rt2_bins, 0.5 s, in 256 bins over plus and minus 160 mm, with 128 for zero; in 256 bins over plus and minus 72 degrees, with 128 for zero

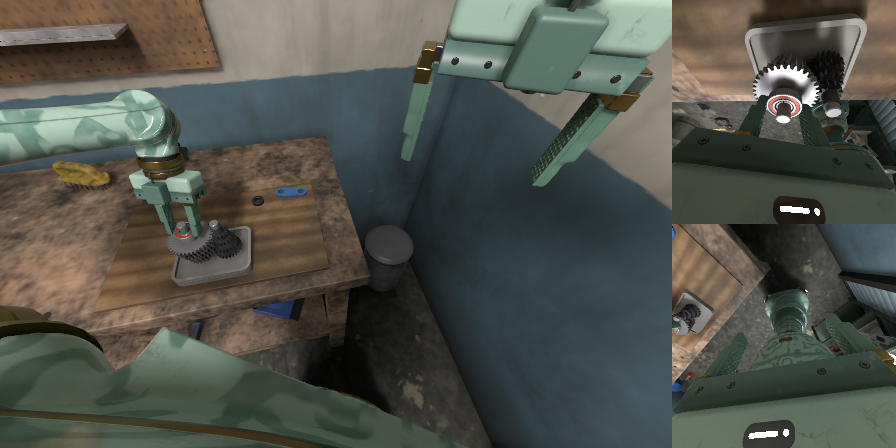R 346 -38 399, 0 0 -100, 0 -100 0, 110. L 315 423 136, -34 -7 -94, 21 -98 -1, 45. Base. Camera 120 24 543, 59 20 -78, 32 -95 0

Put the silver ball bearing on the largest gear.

0 128 128 128 128 128 128 0 128 128 126 128 128 128 184 128 128 128
